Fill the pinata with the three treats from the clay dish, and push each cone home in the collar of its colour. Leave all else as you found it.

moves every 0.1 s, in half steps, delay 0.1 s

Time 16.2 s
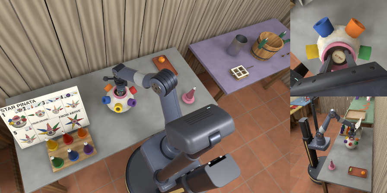C559 R491780420500600500473500596040e540672372

hold
hold
hold
R500500500500500500515
R500500500500500500505
hold
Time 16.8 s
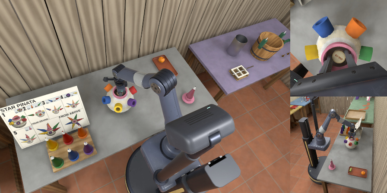C559 R490781420500600500473500596045e539672372

hold
hold
hold
R503478499
R503452499
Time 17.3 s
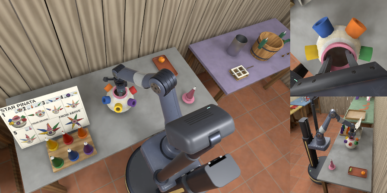C559 R490780420500600500473500596045e540671371

R505436503
R512434511500504500500
R543436531498520499500
R574444554496534495500
R594466566494542495500
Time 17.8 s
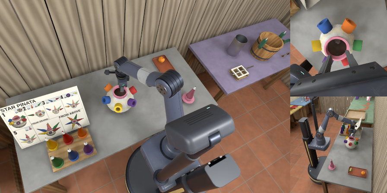C559 R497763424501600500483500599045e549667368

R604490574496548495500
R609506576496550495500
R607512575496548495500
R605518576498546495500
R606520575500546496500
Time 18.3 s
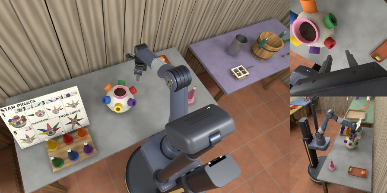C559 R526761445503600494528505596045e557669379

R607522575501548498500
R607524575501548498500
R606528577502546496500
R602530573504544497500
R602532573505544498500
